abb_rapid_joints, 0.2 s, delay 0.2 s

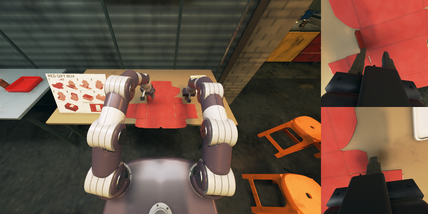R joints 4 48 22 58 3 34 -6, 648 -220 40, 32 1 -95, 0 -100 -1, 0. L joints -10 42 12 72 4 36 -21, 613 78 94, 29 -10 -95, -46 -89 -5, 44. Torso joints 637. Base. Head 0 51. Camera 20 -2 706, 62 0 -78, 0 -100 0
T_ROB_R: MoveAbsJ [3.6,47.8,21.5,57.9,3.0,34.1,-5.6], vmax, fine, tool0;
T_ROB_R: g_MoveTo 0.0;
T_ROB_L: MoveAbsJ [-10.2,42.2,12.1,72.2,4.3,35.8,-20.7], vmax, fine, tool0;
T_ROB_L: g_MoveTo 43.8;
Set_torso [636.5];
Set_base [0.0,0.0,0.0];
Set_head [-0.1,51.5];

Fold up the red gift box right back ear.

T_ROB_R: MoveAbsJ [3.5,47.9,21.5,57.8,2.5,34.1,-5.1], vmax, fine, tool0;
T_ROB_R: g_MoveTo 0.1;
T_ROB_L: MoveAbsJ [-11.3,41.7,14.1,72.4,15.3,34.2,-52.7], vmax, fine, tool0;
T_ROB_L: g_MoveTo 65.8;
Set_base [0.0,-0.1,0.0];
